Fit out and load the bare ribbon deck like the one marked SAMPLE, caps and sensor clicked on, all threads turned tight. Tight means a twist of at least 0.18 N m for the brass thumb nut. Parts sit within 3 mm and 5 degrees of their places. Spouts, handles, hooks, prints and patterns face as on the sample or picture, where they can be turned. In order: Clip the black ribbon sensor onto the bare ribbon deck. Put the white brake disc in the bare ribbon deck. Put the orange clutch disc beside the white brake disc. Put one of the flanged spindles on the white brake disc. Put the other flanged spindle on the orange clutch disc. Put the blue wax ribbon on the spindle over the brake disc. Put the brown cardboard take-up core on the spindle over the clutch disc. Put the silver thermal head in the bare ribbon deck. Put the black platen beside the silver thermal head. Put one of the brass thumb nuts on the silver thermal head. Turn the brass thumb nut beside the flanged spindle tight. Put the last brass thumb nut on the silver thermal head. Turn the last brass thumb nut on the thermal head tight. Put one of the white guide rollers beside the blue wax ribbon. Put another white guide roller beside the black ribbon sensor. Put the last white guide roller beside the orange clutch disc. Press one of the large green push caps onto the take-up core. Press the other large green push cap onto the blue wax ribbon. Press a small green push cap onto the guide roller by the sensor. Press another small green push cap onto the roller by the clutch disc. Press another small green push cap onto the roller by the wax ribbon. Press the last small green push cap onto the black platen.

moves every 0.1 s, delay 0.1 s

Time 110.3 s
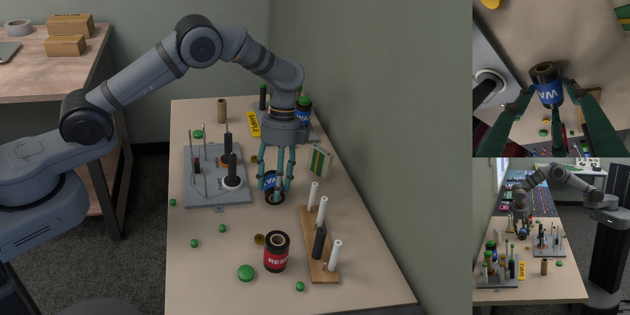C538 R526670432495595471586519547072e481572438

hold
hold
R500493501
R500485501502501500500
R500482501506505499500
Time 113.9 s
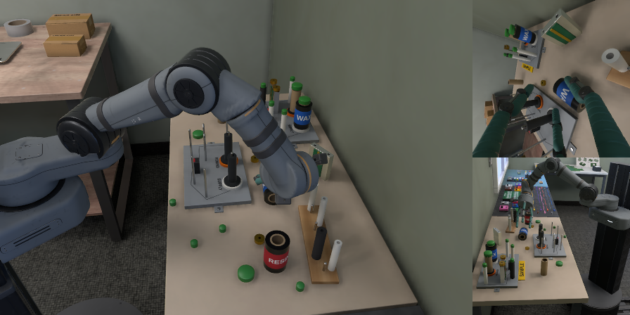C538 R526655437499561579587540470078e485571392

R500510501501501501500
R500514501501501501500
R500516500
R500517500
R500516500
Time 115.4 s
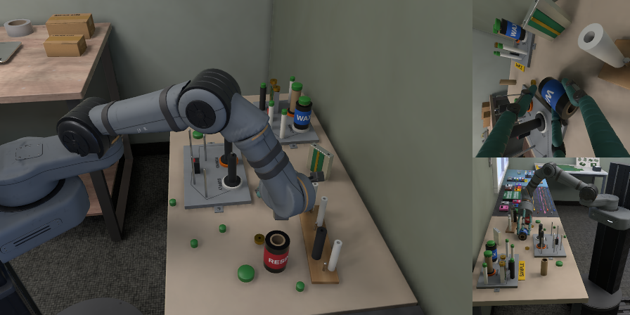C538 R526668437499560580586541470063e489579390

hold
hold
hold
hold
R500492500499500500500
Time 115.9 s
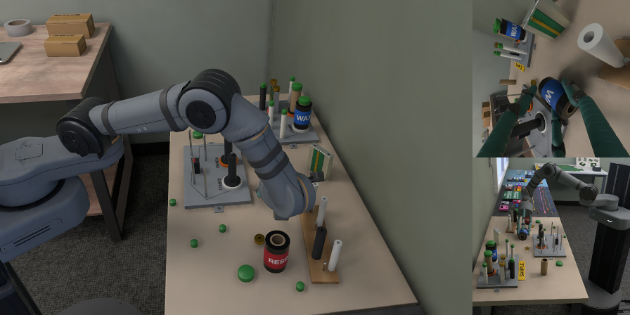C538 R526668437499560580586541470062e489579390

R500481500498500500500
R499466500493500502500
R499455499488501503500
R497453501484501503500
R494459502482501504500
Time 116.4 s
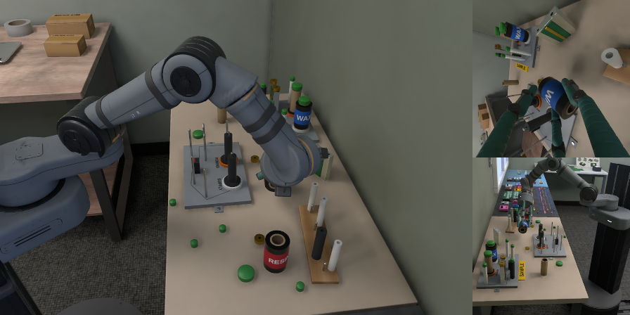C538 R525650437498573569584539462062e480563398

R493468503481501504500
R492474504482501504500
R490480505482501504500
R489484505481501503500
R488488506481502503500
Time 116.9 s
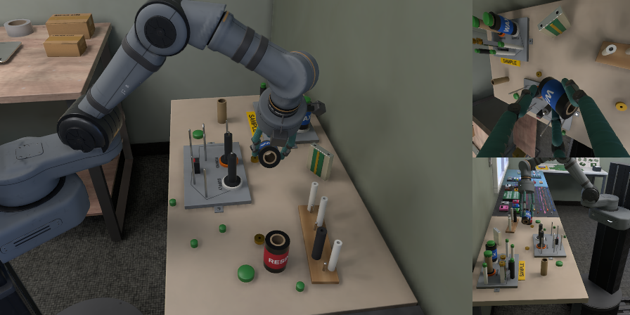C538 R520637439493591540580529448062e469551412

R488490506481502503500
R488491507481502503500
R487493506480502503500
R486495506480502502500
R486496507481502502500
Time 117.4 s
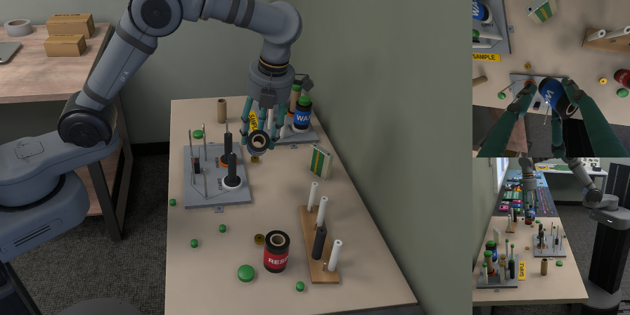C538 R512633442489599503576510436062e464550427

R486496507481502502500
R486498507481502502500
R486499507480502502500
R485499508480502502500
R485499508481502501500
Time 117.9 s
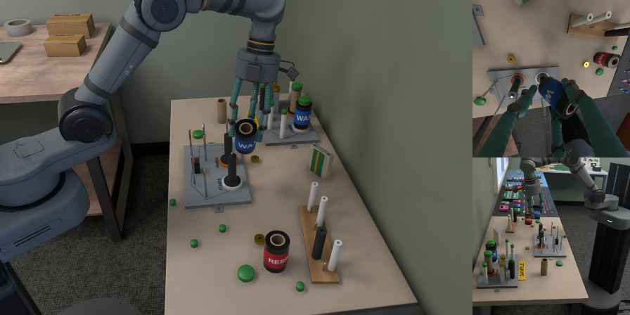C538 R505632446485595471574491433062e463554443

R485500507481502501500
R486504506481501501500
R488509505482501501500
R493513503486501501500
R497516501492501500500
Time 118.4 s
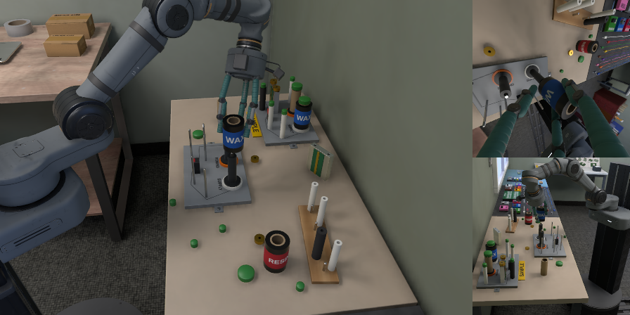C538 R499635449483580443572471437062e465565457

R499512499
R499506499
R500502500
hold
hold
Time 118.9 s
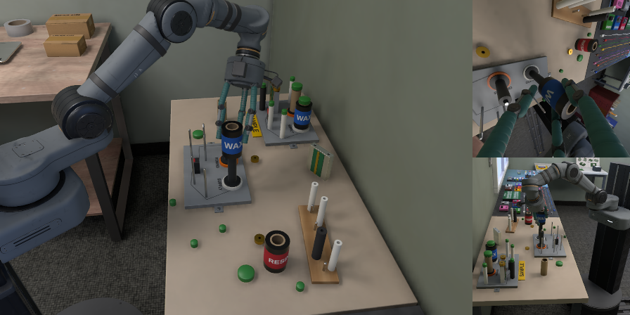C538 R499639449483579441572470438062e465566459

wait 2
R500500500499502500500
R500502500499506500500
R501503499500509500500
R502503498500511499500
R501503498500509499500
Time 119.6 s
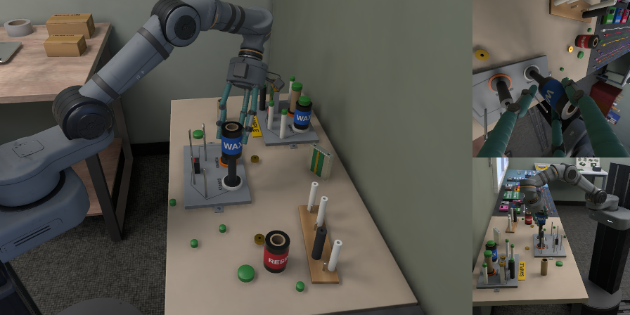C538 R499640449477579443566469431062e469570458

R500504500500505500500
R500504501500502500500
R500505500
hold
hold
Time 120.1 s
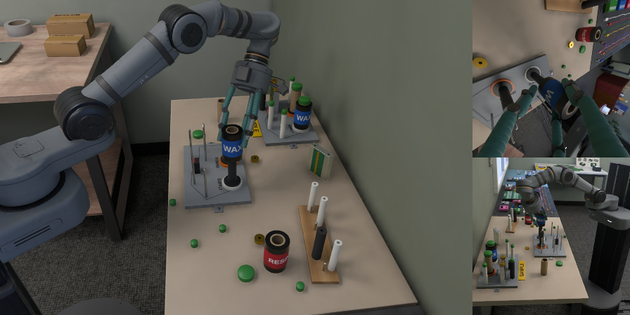C538 R499642448474579445560469427062e471572458

hold
R500507500
R500514500
R500523501
R500530501
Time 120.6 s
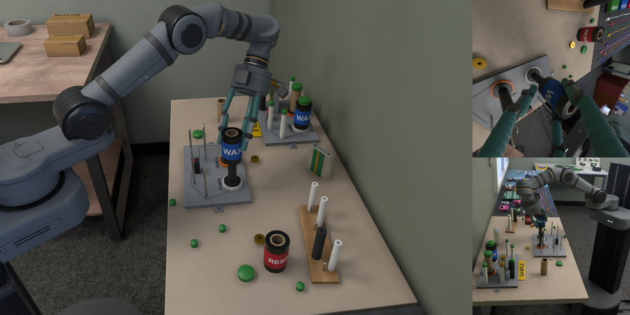C538 R499645448474579444560468427062e471574459

R500534501
R500533501
R500527501501500499500
R500521501
R500515501
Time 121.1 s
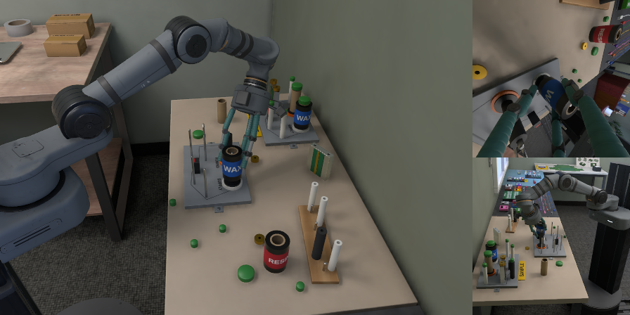C538 R499660448474579444560468427062e473580461

R500511501
R500507501
hold
hold
R501504501
R501502502501500500510
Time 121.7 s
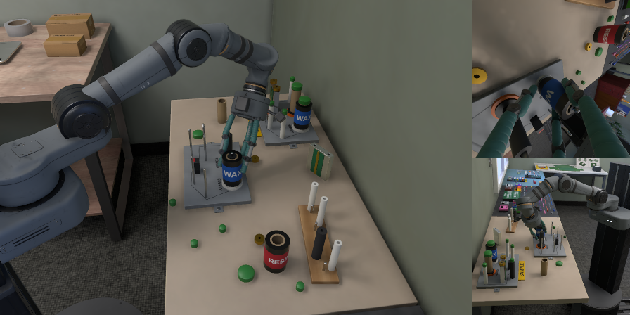C538 R499662448474579444560468427062e473582461

hold
hold
hold
R500498500
R500492500
